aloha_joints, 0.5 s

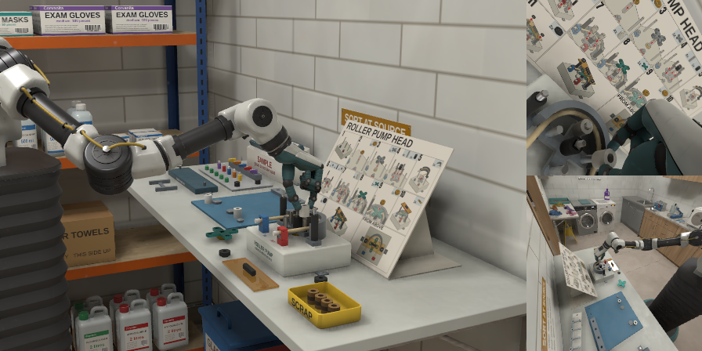R joints 24 55 80 40 -71 -2, 490 -627 134, -4 -20 -98, 98 -18 0, 8, tips 15 30 124, 16 60 125, 7 45 63, -10 42 56, -22 42 51. Torso joints 433. Base. Camera -451 -1739 554, 58 78 -24, 80 -60 0
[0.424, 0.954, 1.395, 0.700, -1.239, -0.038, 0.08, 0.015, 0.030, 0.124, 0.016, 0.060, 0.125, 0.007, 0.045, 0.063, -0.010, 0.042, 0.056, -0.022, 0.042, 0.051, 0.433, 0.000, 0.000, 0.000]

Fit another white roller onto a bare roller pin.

[0.432, 0.930, 1.371, 0.679, -1.224, -0.052, 0.00, 0.018, 0.044, 0.120, 0.018, 0.047, 0.121, 0.007, 0.045, 0.063, -0.010, 0.043, 0.055, -0.022, 0.041, 0.051, 0.433, 0.000, 0.000, 0.000]
